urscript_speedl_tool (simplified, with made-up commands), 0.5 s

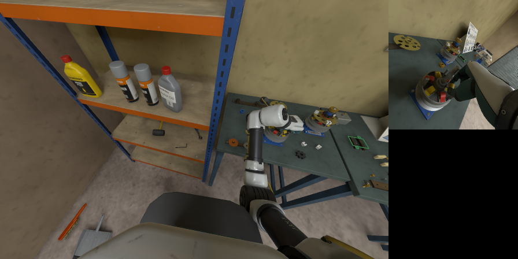R 432 502 380, 25 96 10, 95 -27 18, 2, tips 16 36 124, 16 60 125, 7 46 63, -10 43 56, -22 41 51. Base. Head 9 51. Camera 604, -1 79 61, 100 1 0

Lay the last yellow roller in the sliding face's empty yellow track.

speedl(in_tool([-0.001, -0.013, 0.010, 0.04, 0.00, 0.03]), a=5)
rq_move(255)
set_thumb([0.000, 0.000, 0.000])
set_index([0.000, 0.000, 0.000])
set_middle([0.000, 0.000, 0.000])
set_ring([0.000, 0.000, 0.000])
set_little([0.000, 0.000, 0.000])
set_base([0.000, 0.000, 0.000])
set_head([0.00, 0.00])
